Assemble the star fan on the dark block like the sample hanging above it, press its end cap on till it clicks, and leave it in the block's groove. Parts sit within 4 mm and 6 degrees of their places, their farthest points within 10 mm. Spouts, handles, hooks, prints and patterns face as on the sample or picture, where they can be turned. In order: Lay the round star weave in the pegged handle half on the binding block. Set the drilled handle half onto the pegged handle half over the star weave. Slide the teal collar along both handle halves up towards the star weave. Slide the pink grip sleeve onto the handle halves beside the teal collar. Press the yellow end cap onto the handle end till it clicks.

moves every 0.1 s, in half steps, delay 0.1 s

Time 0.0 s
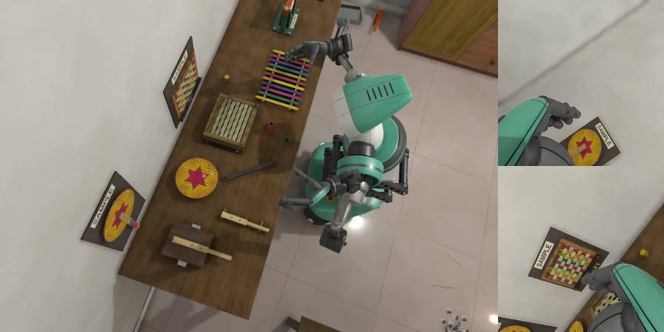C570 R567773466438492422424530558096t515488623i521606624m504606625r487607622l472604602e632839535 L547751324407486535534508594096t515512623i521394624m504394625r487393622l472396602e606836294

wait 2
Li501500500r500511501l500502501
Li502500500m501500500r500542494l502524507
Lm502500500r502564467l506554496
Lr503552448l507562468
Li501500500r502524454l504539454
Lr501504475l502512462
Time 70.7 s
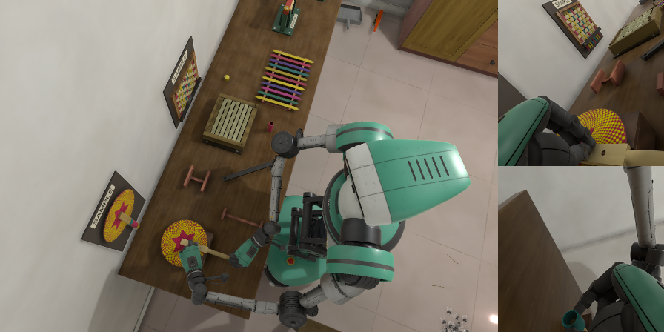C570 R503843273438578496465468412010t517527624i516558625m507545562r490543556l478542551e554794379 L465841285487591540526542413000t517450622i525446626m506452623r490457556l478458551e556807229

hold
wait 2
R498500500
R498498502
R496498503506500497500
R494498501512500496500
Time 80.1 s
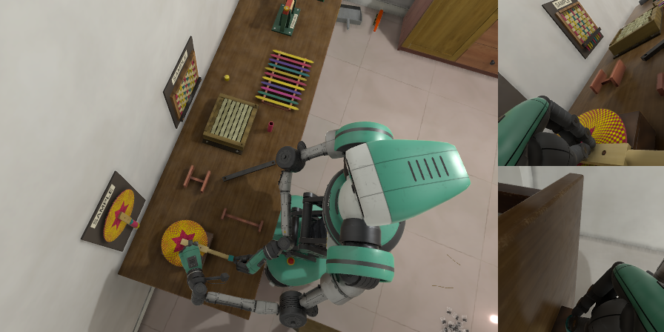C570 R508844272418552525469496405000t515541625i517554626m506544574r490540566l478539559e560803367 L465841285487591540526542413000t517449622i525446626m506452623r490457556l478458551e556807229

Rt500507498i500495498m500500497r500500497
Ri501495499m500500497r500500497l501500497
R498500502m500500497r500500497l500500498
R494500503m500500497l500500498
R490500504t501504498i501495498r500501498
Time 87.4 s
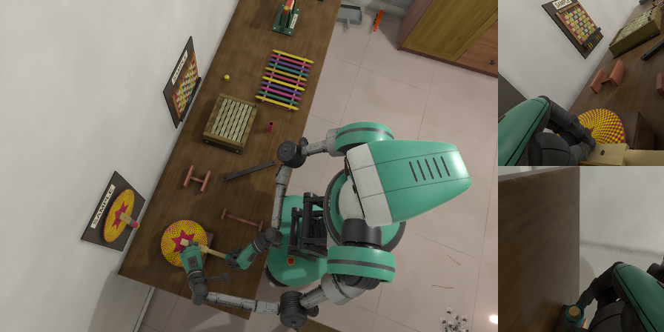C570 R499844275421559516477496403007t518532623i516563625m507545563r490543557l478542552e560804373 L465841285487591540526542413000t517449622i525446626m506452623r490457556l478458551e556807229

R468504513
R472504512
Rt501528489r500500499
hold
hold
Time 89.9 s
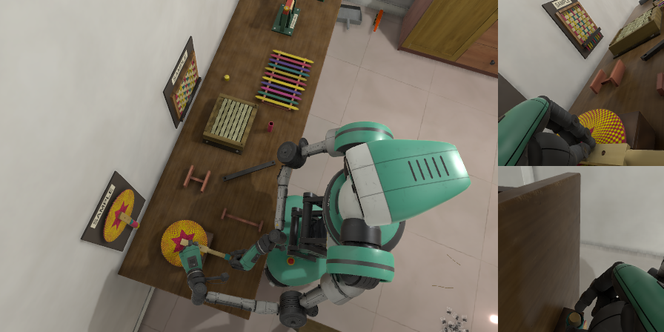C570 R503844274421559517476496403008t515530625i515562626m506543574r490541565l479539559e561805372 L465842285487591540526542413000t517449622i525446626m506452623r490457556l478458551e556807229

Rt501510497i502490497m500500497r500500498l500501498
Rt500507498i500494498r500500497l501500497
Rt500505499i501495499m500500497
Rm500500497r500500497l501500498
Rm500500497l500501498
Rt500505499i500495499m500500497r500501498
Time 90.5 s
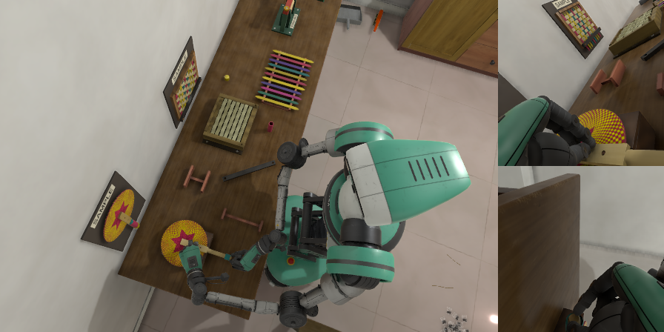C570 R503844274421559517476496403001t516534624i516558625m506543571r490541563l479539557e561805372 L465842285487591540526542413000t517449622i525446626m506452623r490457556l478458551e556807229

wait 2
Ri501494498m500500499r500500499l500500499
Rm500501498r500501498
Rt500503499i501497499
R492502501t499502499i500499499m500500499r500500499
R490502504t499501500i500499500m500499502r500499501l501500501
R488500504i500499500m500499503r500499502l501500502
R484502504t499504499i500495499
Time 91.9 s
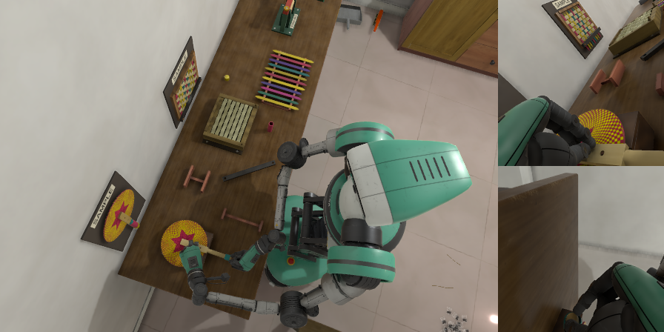C570 R502843274421559517477496403000t519535624i516557625m506544568r490541560l478540555e561804372 L465841285487591540526542413000t517449622i525446626m506452623r490457556l478458551e556807229

R466506513t496501500i500499500l501500502
R462506516t496504499i500496499l501500500
R458508517m500500498r500500498l501500499
R454508519i500497499l500500498
R452508520t495506499i501496499m500500497r500500497 L496516501
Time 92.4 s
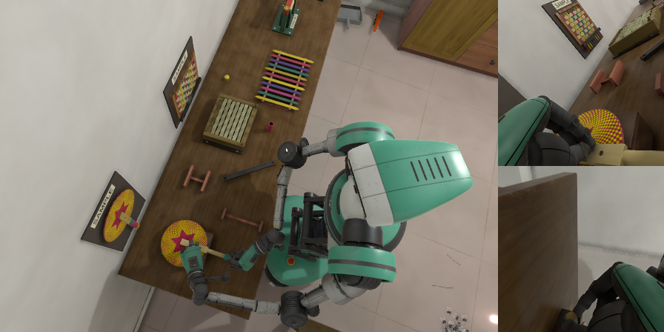C570 R502843273422560516477496403001t521534624i516556624m506544569r490541561l479540555e560804372 L466841285487591540526542413000t517449622i525446626m506452623r490457556l478458551e556807230

R449510522m500501498r500501498l500501498
R492504501500500498500l500501499
R494506501
hold
Rt499507498r500500501
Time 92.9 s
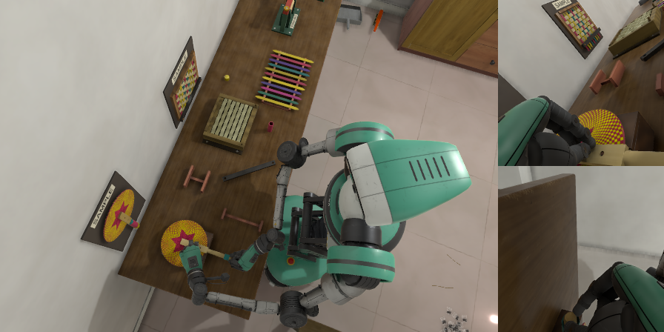C570 R502842273422561515477496403002t518534624i517556625m506545566r490542559l478541553e560804372 L465842285487591540526542413000t517449622i525446626m506452622r490457556l478458551e556807230

L498516500
hold
Rt500504499i500497499
R492506501t500501500i500499500r500500499
R494508501t500499500i500501500
R494512501t500499500i500502500
R494512501t500498500i500503500 L500514500
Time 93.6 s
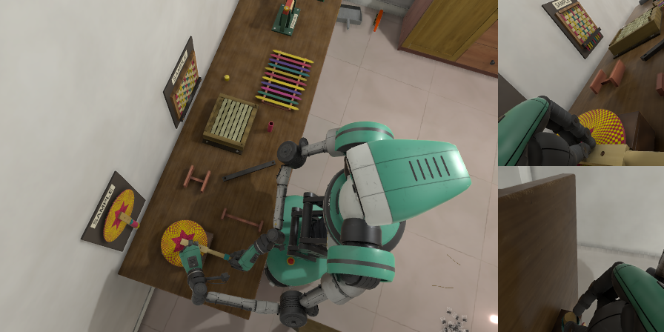C570 R502842273422561515477496403003t518533624i516557625m506545566r490542559l478541553e561804372 L465842285487591540526542413000t517449622i525446626m506452623r490457556l478458551e556807230

Rt501498500i500503500
Rt501497500i500503500
hold
hold
R498506500t497502500i499500500m500499508r500498507l501498506 L500512500
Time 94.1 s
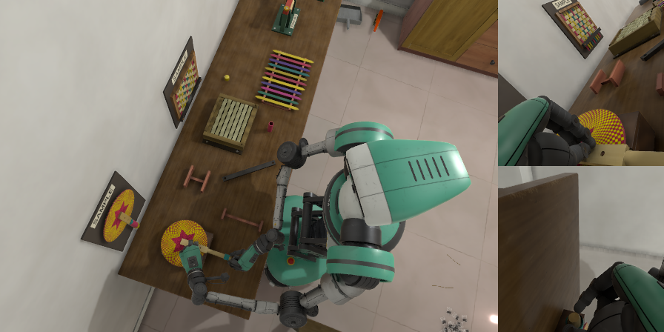C570 R501844273422561516477496403009t519529624i516561625m506545566r490542559l478541553e561805372 L465842285487591540526542413000t517449622i525446626m506452623r490457556l478458551e556807229

R500508502t497508498i500494498m500499507r500498506l501498505
Rm500499504r500499504l500499503
Rm500500499r500500499
Rm500500498l500501498
Rt500506499i501494499m500500497r500500497
Rt500507498i501493498m500500497l501501498
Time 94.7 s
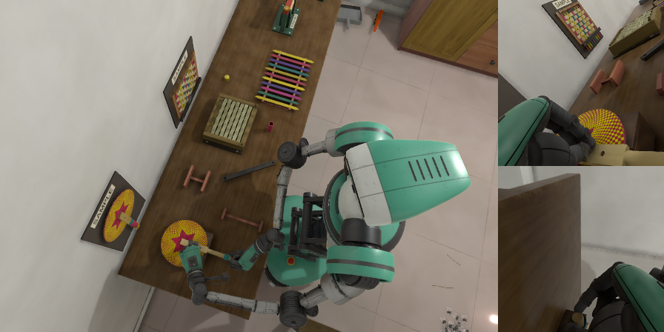C570 R502845274422561516477496403005t516532624i516560624m506543571r490540562l479540556e561805372 L465842285487591540526542413000t517449622i525446626m506452623r490457556l478458551e556807229

Rt500509498i501492498m500500497r500500497l500501498
Rt500510497i501491497m500500497r500500497l500500498
Rt500509498i501492498m500500497l500500498
Rt500511497i501490497m500500497r500501498l500501498
R494500501t501512496i502489496m500500497r499501498l500501498
R490500504t501513496i502488496m500501498l500501498
R486500504t500514496i502487496m500501498r499501498
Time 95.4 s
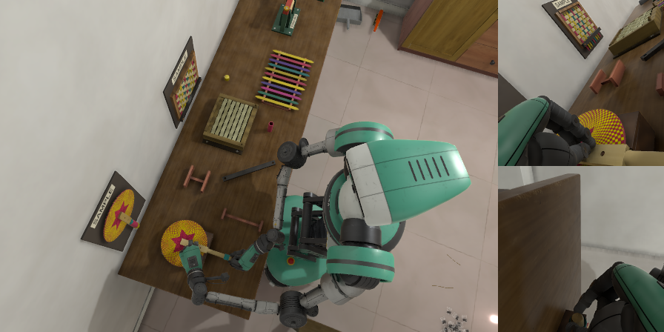C570 R502845274422561515477496403003t516533624i516559625m507544565r490541558l478541553e561805372 L465842285487591540526542413000t517449622i525446626m506452623r490457556l478458551e556807229

R484500504
R481502507
R475502508t499512497i501490496r500502499
R471502511t498510497i501492497
R469502511t498509498i501493498 L498514500
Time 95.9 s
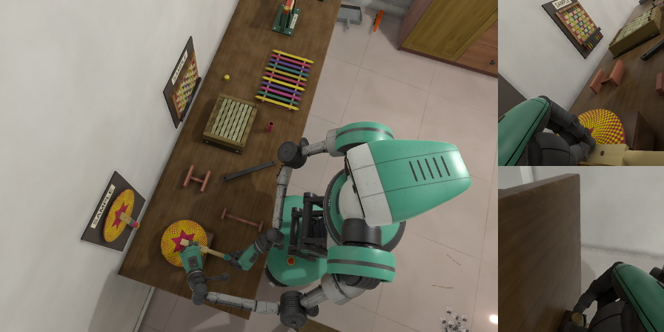C570 R501845274422561515478496403004t518533624i516558625m507545563r490542556l478542551e561805372 L465841285487591540526542413000t517449622i525446626m506452623r490457556l478458551e556807229

R466502513i501494498
R464502514t496510497i501492497
R462502516
R460502516
R456502517t494513496i501491497
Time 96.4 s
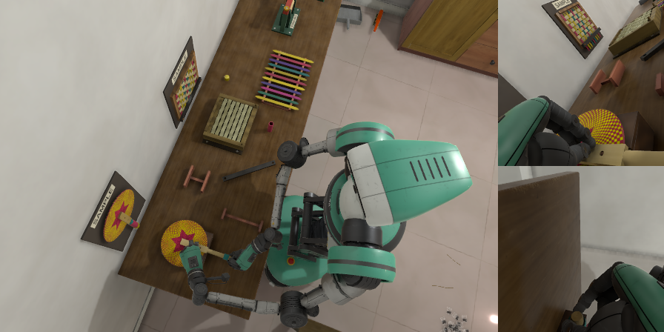C570 R500845274423562514479495402003t522533624i517556624m507545563r490543556l478542551e561804373 L465841285487591540526542413000t517449622i525446626m506452623r490457556l478458551e556807230

R456502519t494515495i501489496
R462500518t494516495i501489496
L496516501
hold
Rt494514496i502491497 L496516501
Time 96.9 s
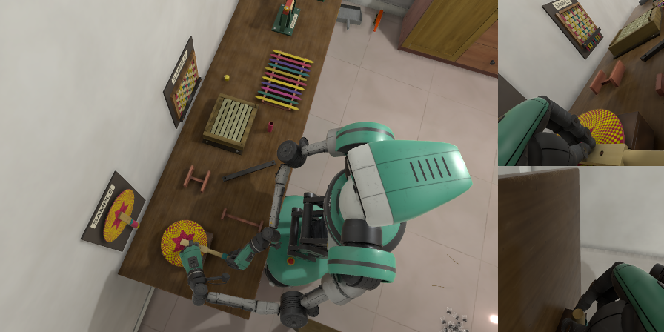C570 R498845274422562514479495402000t523534623i517554623m507545563r490543556l478542551e560804373 L465841285487590541526543413000t517449622i525446626m506452623r490457556l478458551e556807230

Rt493512496i501492498
R462500518t493511497i501493498
R460500518t493509497i500494498
R456500519t493508498i500495499e488486502
R453500521t493507498i500497499
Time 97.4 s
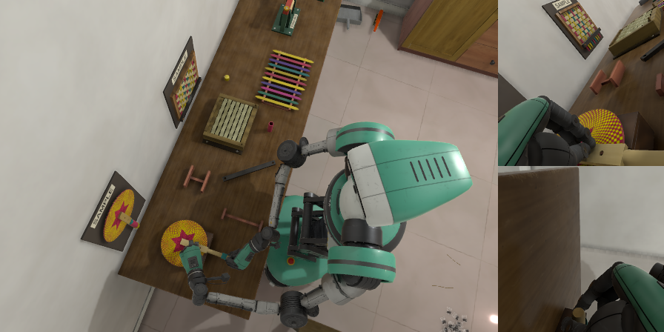C570 R498845274422562513479495402000t524535624i517554623m507545563r490543556l478542551e560804373 L465841285487590541526543413000t517449622i525446626m506452623r490457556l478458551e556807230

R453500521
R453500521t492506498i500498500
R456500519
R456498519t493507498 L496514501
R455498521
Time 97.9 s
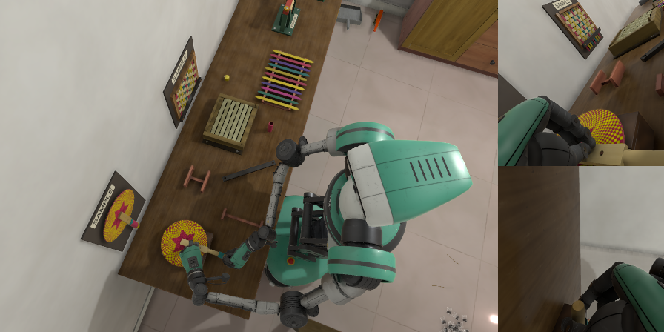C570 R495845275423562514479495402000t524534624i517553623m507545563r490543556l478542551e559802373 L465841285487590541526543413000t517449622i525446626m506452623r490457556l478458551e556807230

R453500521t492507498
R453502521
R453500521i499499500
R453500523503504504500t492506498
R455500521
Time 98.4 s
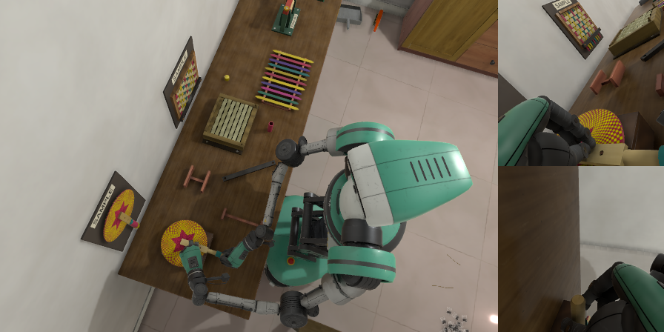C570 R492845276423562514479495402000t524534624i517553623m507545563r490543556l478542551e558801373 L465841285487591540526543413000t517449622i525446626m506452623r490457556l478458551e556807230

hold
R466500517
Rt493508498i500498499
R468500517
Ri500497499
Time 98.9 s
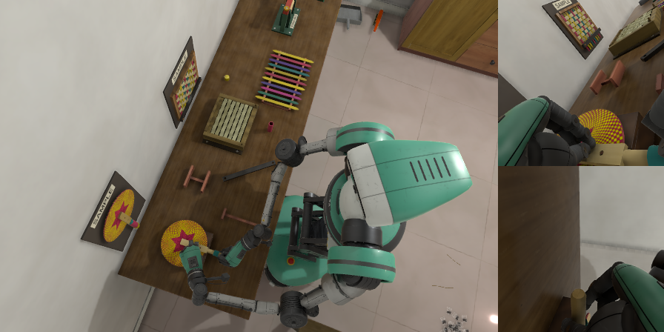C570 R490845277422561514479495402000t523534623i517554623m507545563r490543556l478542551e558801373 L465841285487591540526543413000t517449622i525446626m506452623r490457556l478458551e556807230

Rt493510497i500495499
R468500517t493512496i501493498
R464500518
R460500518t493511497
R456498519t493510497i500494498
R453500521
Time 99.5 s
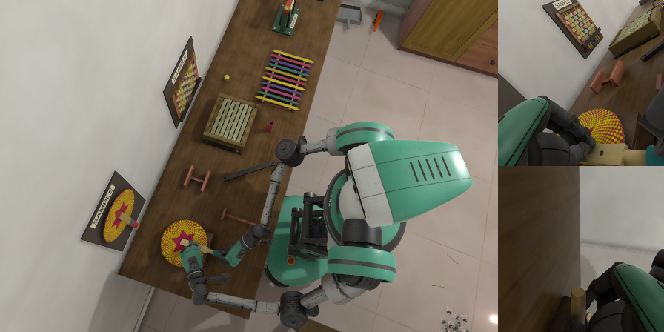C570 R489845277422561514479495402000t524535623i518554623m507545563r490543556l478542551e558801373 L465841285487591540526542413000t517449622i525446626m506452623r490457556l478458551e556807230

R455500521
R457500521
R458498519t493508497i500496499
R460498518t493506498i500498500
R461498520i500498500
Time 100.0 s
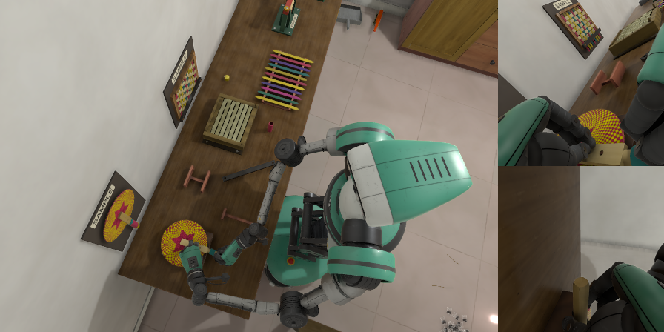C570 R485845278422561514479495402000t523536623i517552622m507545563r490543556l478542551e557800373 L465841285487590541526543413000t517449622i525446626m506452623r490457556l478458551e556807230

R459498521t493507498i500497500
R459498521 L496514503
R460498518
R458496519t493505499i499499500
R459496521t493504499i499501501
